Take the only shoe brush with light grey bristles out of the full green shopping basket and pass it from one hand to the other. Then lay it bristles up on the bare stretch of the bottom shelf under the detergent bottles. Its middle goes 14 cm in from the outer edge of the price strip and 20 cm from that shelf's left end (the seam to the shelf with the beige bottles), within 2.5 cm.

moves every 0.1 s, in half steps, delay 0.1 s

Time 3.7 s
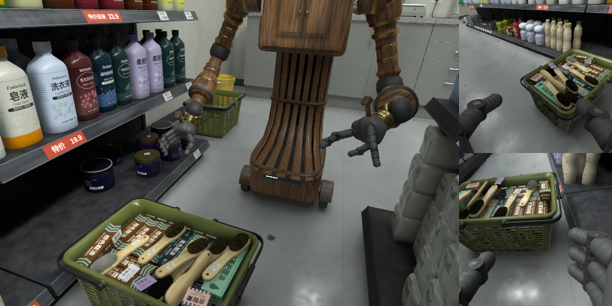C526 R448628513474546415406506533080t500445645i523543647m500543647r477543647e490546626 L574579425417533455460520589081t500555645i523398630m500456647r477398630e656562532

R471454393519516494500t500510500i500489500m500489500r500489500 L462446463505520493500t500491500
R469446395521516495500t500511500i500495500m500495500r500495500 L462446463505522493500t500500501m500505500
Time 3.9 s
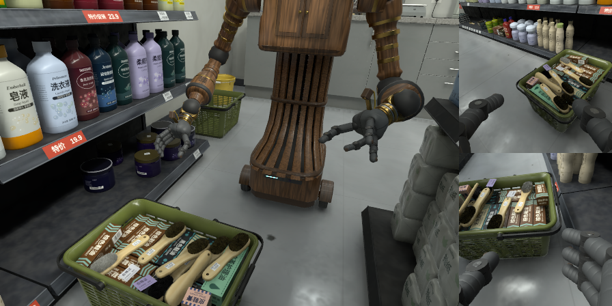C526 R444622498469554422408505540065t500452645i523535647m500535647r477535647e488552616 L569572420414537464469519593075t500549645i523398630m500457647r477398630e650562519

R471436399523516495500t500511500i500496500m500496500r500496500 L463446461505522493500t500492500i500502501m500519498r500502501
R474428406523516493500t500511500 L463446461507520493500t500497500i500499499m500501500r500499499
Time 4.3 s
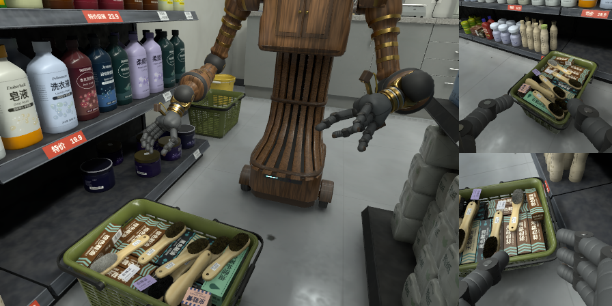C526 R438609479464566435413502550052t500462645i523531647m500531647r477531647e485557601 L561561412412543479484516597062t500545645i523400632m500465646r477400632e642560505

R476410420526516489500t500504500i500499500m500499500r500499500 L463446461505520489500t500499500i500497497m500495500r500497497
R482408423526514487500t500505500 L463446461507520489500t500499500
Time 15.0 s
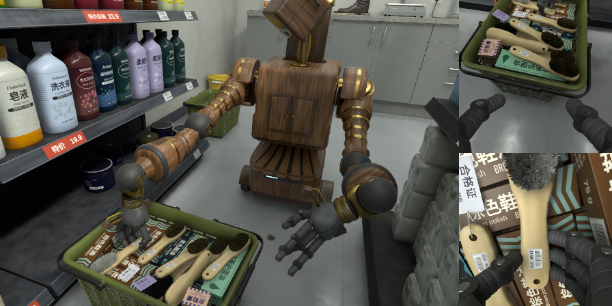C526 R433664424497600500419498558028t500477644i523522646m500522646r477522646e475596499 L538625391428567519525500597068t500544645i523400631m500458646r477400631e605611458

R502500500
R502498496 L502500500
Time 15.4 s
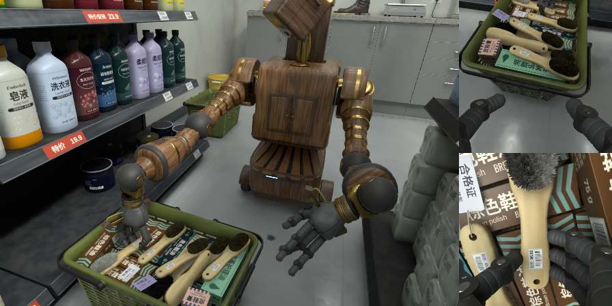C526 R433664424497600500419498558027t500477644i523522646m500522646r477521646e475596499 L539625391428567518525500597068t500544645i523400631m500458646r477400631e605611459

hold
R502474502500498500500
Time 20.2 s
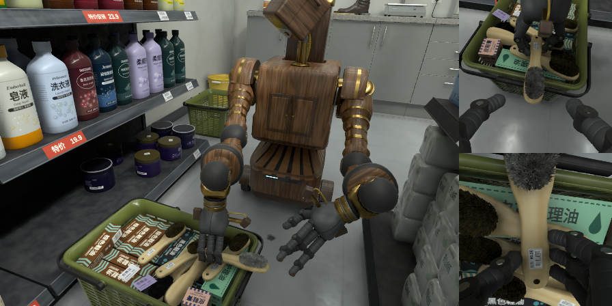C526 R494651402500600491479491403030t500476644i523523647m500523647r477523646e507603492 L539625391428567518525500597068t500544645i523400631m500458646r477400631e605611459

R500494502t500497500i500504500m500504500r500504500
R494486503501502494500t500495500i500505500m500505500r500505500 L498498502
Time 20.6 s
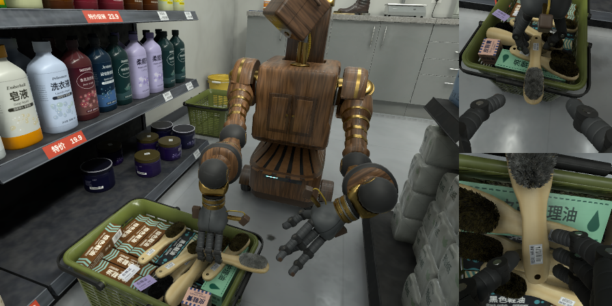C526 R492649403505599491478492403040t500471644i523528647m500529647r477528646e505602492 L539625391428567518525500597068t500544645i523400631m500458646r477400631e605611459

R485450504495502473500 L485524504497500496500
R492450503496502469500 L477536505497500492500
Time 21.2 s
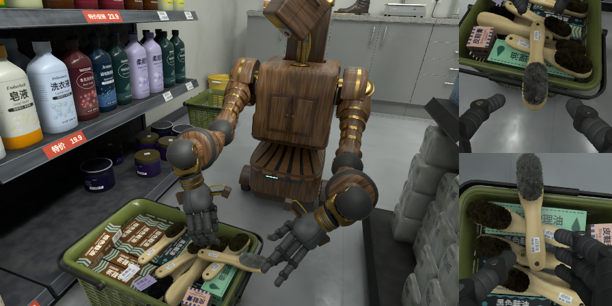C526 R492633403538591485475494403043t500469645i523529647m500529647r477529647e493598493 L530639393435574515525502597068t500544645i523400631m500458646r477400631e598614462

R508462503494498471500 L471546508
R508468503495498475500 L475542507498500498500
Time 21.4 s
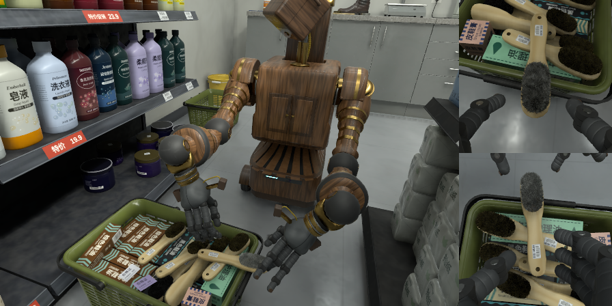C526 R493629403548586483475494403043t500469645i523529647m500530647r477529647e491598493 L527645394436576514525503597068t500544645i523400631m500458646r477400631e596615464

R504472501497500479500 L479534505498500498500
R504478501498500486500 L485522504
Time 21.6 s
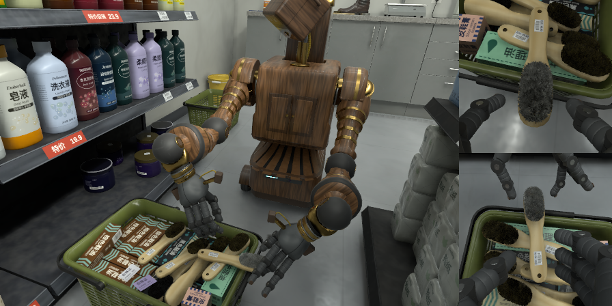C526 R494627404553583482475495403043t500469645i523529647m500529647r477529647e490597493 L525648394437576514525503597068t500544645i523400631m500458646r477400631e595615464

R502486500497498490500 L490516503
R500494500 L492508501
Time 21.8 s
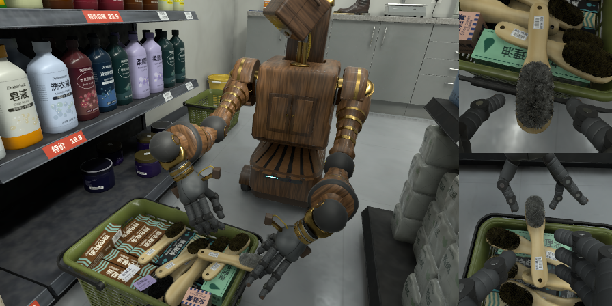C526 R495624404558580481476495403043t500469645i523529647m500530647r477529647e488596494 L524651395437576514525503597068t500544645i523400631m500458646r477400631e594615465

hold
hold
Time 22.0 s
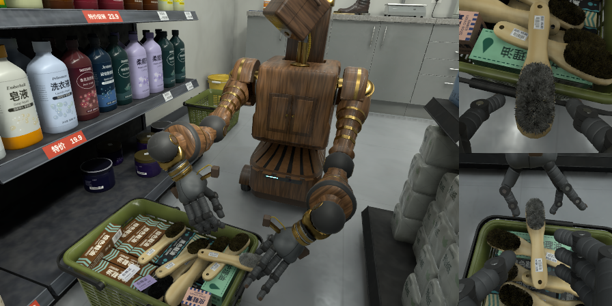C526 R495624404558579481476495403043t500469645i523529647m500530647r477529647e488596494 L523651395437576513525504597068t500544645i523400631m500458646r477400631e594615465

hold
L500500500
Ri500501500r500501500
Rt500493502i500510502m500506502r500510502 L502498500
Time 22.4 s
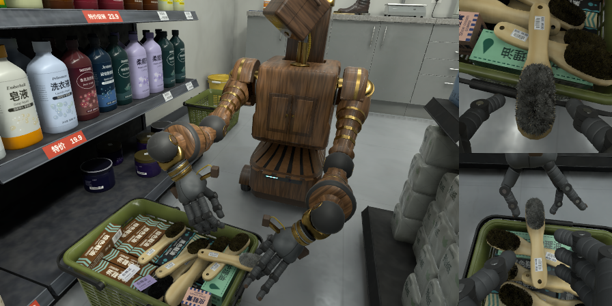C526 R494624403558579481476495403043t500469645i523529647m500530647r477529647e488596494 L523652395437576513525504597068t500544645i523400631m500458646r477400631e594615465

Rt500479504i500531502m500521503r500531502
Rt500465502i500550496m500535502r500550496
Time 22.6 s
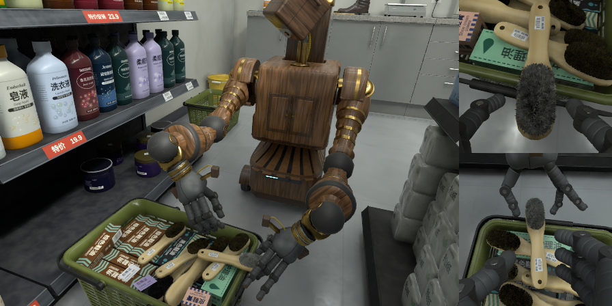C526 R494624404558579481476495403045t500468646i523531647m500531647r477531647e488596494 L523651395437576513525504597068t500544645i523400631m500458646r477400631e594615465

Rt500465499i500557484m500534499r500558484
Rt500471496i500544481m500525496r500537486
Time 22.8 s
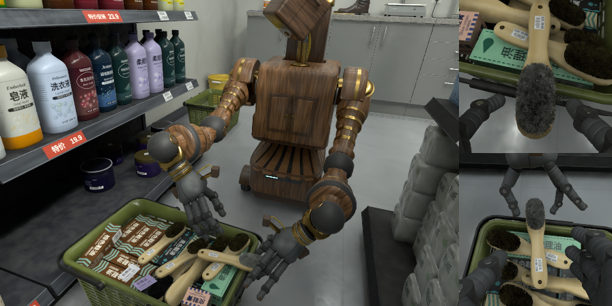C526 R495624404558579481476495403092t500446649i523568648m500555651r477568648e488596494 L523651395437576513525504597068t500544645i523400631m500458646r477400631e594615465

Rt500484496i500521488r500519489
Rt500492497i500511491m500506498r500512491
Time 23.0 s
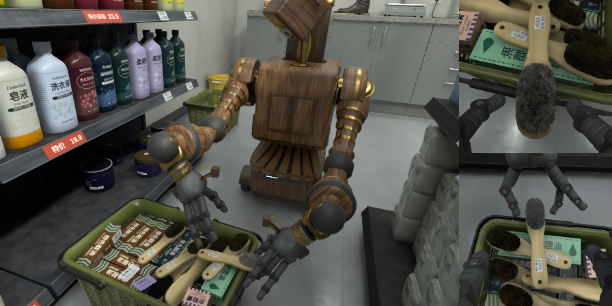C526 R495624404558579481476495403123t500429647i523596635m500570648r477593637e488596494 L523651395437576513525504597068t500544645i523400631m500458646r477400631e594615465

R500498500i500505496
Rt500502499m500496500 Lt500496500i500497498m500504500r500497498
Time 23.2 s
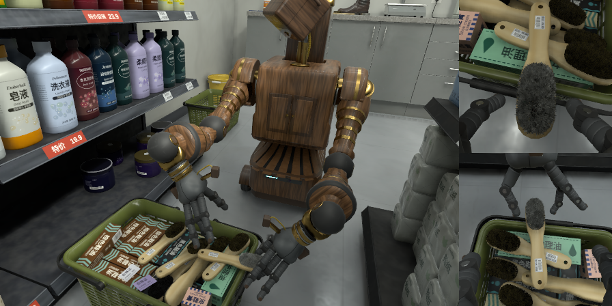C526 R494624403558579481476495403126t500426646i523600631m500573647r477599632e488596494 L523651395437576514525503597068t500544645i523400631m500458646r477400631e594615465

Rt500511499m500488500 Lt500488500m500512500
R500500500 L500500500t500488500m500512500
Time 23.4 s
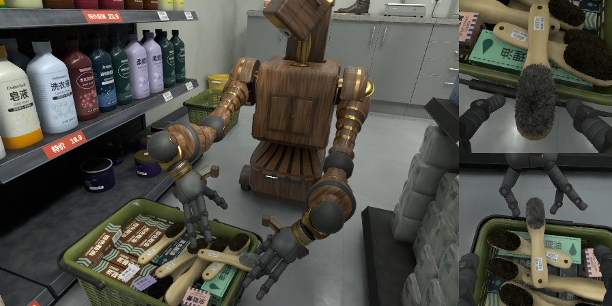C526 R494624404558579481476495403126t500427645i523603629m500570647r477603629e488596494 L523651395437576514525504597065t500543645i523399631m500460646r477399631e594615465

R502500500t500510499m500490499 L502500500t500488500m500512500
R502498498t500508500m500496500 L502498498t500488500m500511500
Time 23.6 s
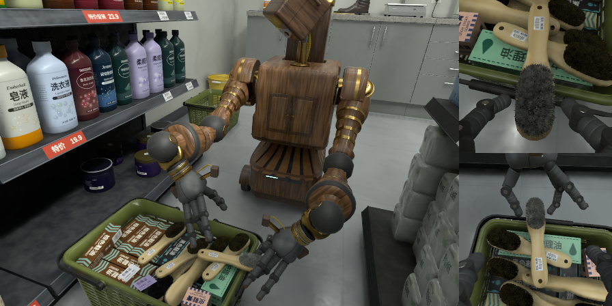C526 R494624404558579481476495403111t500434645i523603629m500563647r477603629e488596494 L523651395437576513525504597052t500536645i523398630m500467647r477398630e594615465

Rt500506500m500496500 Lt500496499i500500501m500506499
Rt500498501m500494501 L500498500t500488497i500504504m500519494r500504504
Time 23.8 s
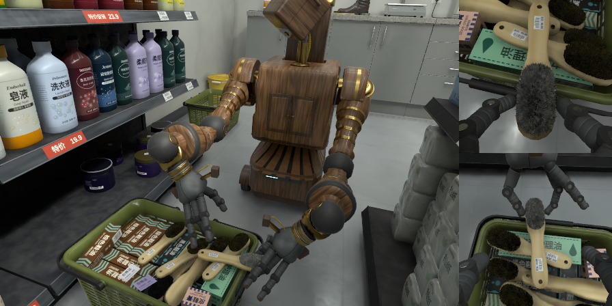C526 R495624404558579481476495403103t500438645i523603629m500559647r477603629e488596494 L523651395437576513525503597042t500531645i523398629m500471647r477398629e594615465

Rt500507502i500497502m500480501r500497502 Lt500480493i500506505m500533486r500506505
Rt500502500i500500499m500499500r500500499 Lt500475491i500508506m500537483r500506505
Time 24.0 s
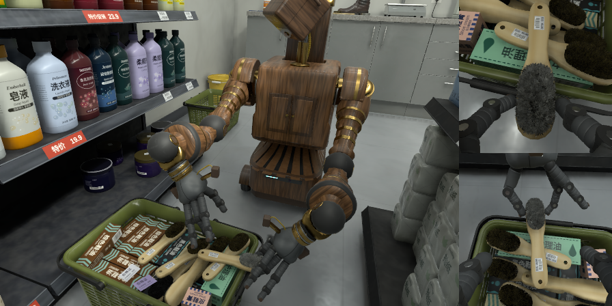C526 R495624403558579481476495403098t500439646i523602629m500555647r477603629e488596494 L523651394437576513525504597040t500530645i523399631m500473646r477399630e594615465

R498498502500502500500t500505500i500500499m500495500r500500499 L498498502t500474490i500507505m500538483r500506505
Rt500500499i500502498m500509499r500502498 Lt500474491i500507505r500506505
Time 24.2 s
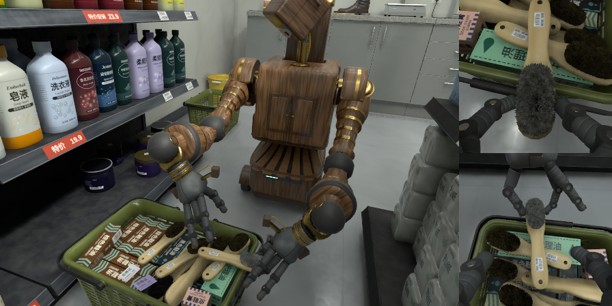C526 R495624403558579481476495403087t500442646i523600631m500547648r477600631e488596494 L523651394437576513525504597037t500530645i523403634m500475645r477403634e594615465

Rt500499499i500501500r500501500 Li500507504m500536484r500507505
Rt500499499 L500500500i500507504
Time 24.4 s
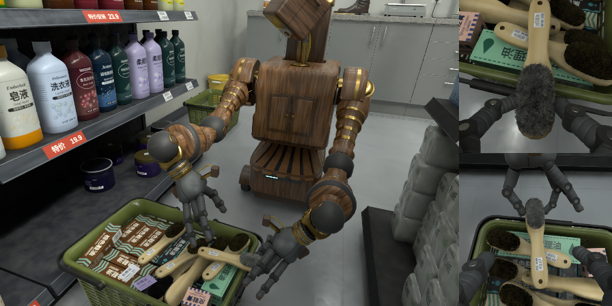C526 R494624403558579481475495403091t500443646i523602629m500552647r477602629e488596494 L523651395437576513525504597037t500529644i523408637m500474645r477406637e594615465

Li500507504
R500500500 Li500507504r500504503
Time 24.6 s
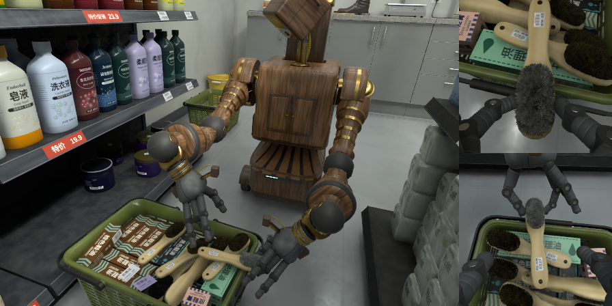C526 R494624404558579481475495403095t500443645i523603629m500555647r477603629e488596494 L523651395437576513525504597037t500529644i523412640m500474645r477410639e594615465

Rt500506500m500497500 L500498500i500507504r500505503
Rt500514500m500489500 L504486499i500507503r500504502
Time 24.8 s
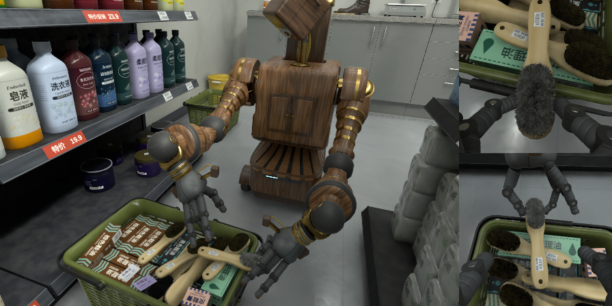C526 R494624403558579481475495403095t500443645i523602630m500556647r477602630e488596494 L523651395437576513525504597037t500529644i523417642m500474645r477411640e594615465

Ri500500499m500489500r500500499 L510472499r500501500
Rt500508500m500489500 L516458498r500501501
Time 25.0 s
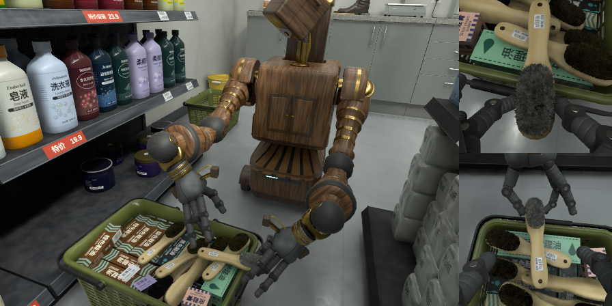C526 R494624403558579481475495403082t500450645i523602630m500550647r477602630e488596494 L524650394437576513525503597037t500529644i523421644m500474646r477415642e594615465

Rt500504500m500488500 L520450499r500504502
Rt500503500m500495500 L523450497r500503501
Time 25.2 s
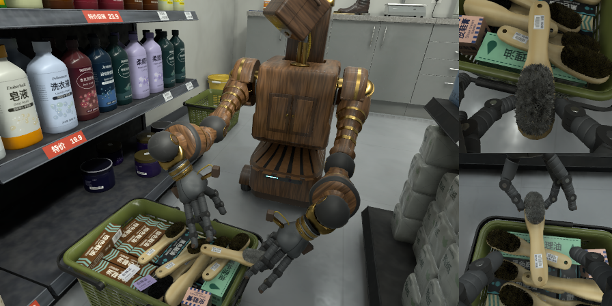C526 R495624404558579481475495403073t500454645i523600631m500545647r477600631e488596494 L526646394437576513525504597037t500529644i523422645m500474646r477414642e595615465

R500498500t500505500m500495500 L523454497r500499499
Rt500507500m500497500 L522462499r500501500
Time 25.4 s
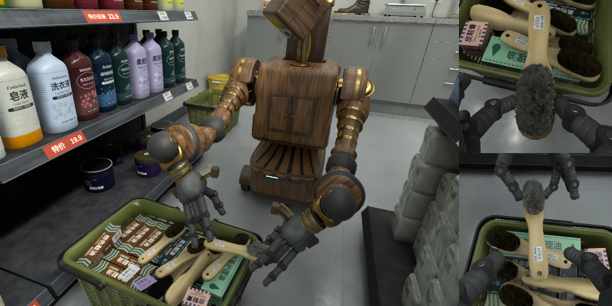C526 R494624403558579481475495403066t500456645i523598633m500539647r477598633e488596494 L529639394437577513525504597037t500529644i523423645m500474646r477418644e597614464

Rt500503499i500504497m500488498r500504497 L520470501r500503501
Rt500502500i500504496m500498500r500504496 L518478500
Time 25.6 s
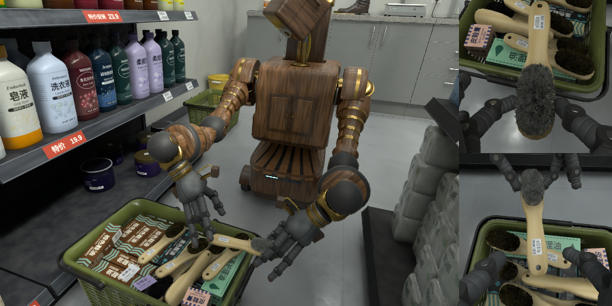C526 R494624403558579481475495403062t500458645i523598633m500538647r477598633e488596494 L530636394437576513525504597037t500529644i523423645m500474646r477416643e597614463

Rt500506499m500493499 L514484498r500504502
Rt500502500m500504501 L510492499
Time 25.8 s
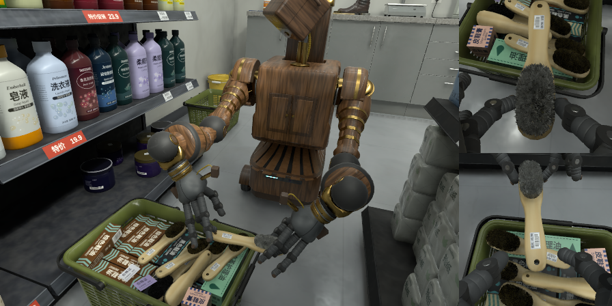C526 R494624403558579481475495403055t500460645i523601631m500533646r477601631e488596494 L533633394437577513525504597037t500529644i523423645m500474646r477420644e599614462

L504496501
Ri500501499
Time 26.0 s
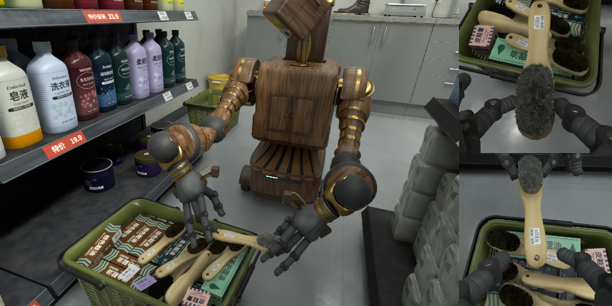C526 R495624403558579481475495403051t500462645i523601630m500532646r477602630e488596494 L533633394437577513525504597037t500529644i523423645m500474646r477421645e599614462

Rm500502500
hold
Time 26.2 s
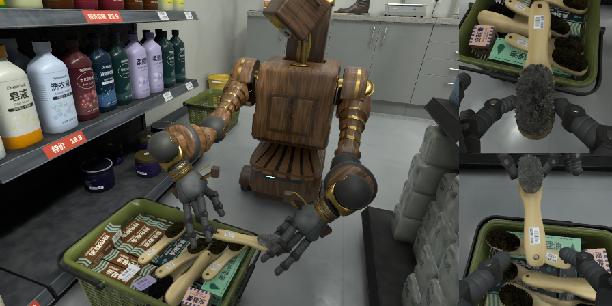C526 R495624403558579481475495403055t500462645i523602629m500535647r477602629e488596494 L533633394437576513525504597037t500529644i523423645m500474646r477422645e599614462

hold
hold
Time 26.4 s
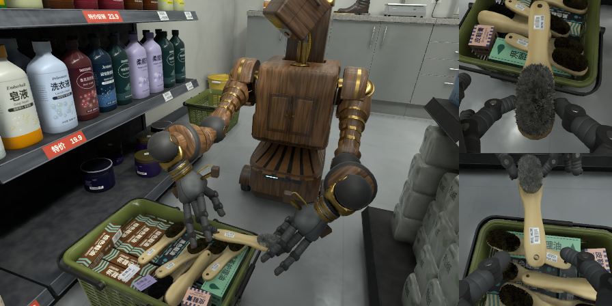C526 R495624403558579481475495403056t500462645i523602629m500536647r477602629e488596494 L533633393437576513525504597037t500529644i523423645m500474646r477422645e599614462

L500496502
hold
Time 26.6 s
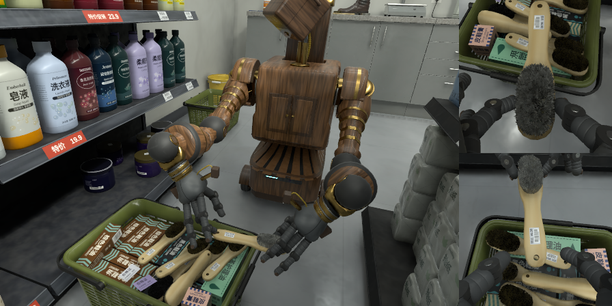C526 R494624404558579481475495403056t500462645i523602629m500536647r477602629e488596494 L533633394437576514525503597037t500529644i523423645m500474646r477422645e599614462

L500498500
R500500498
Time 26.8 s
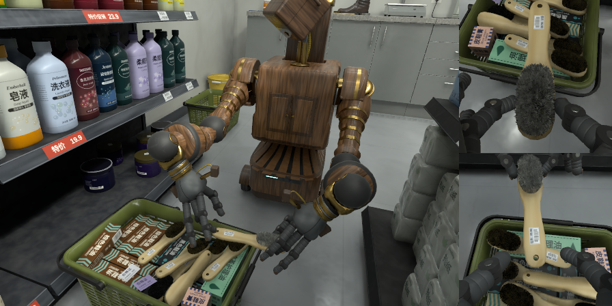C526 R494624404558579481475495403056t500462645i523602629m500536647r477602629e488597494 L533632394437576514525504597037t500529644i523423645m500474646r477422645e598614462

R500498500
R506502499t500505500m500495500
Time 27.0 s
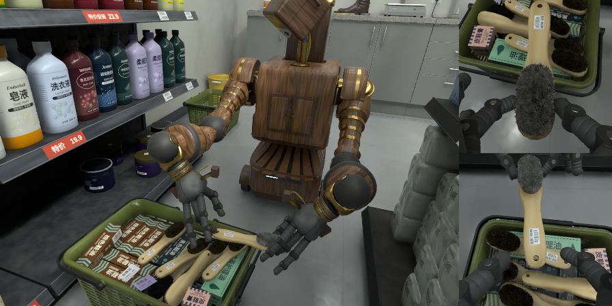C526 R494624404558579481475495403056t500462645i523602629m500536647r477602629e488596494 L533632394437576513525504597037t500529644i523423645m500474646r477422645e599614462

R521510497500498498500
R533518494t500501500m500499500
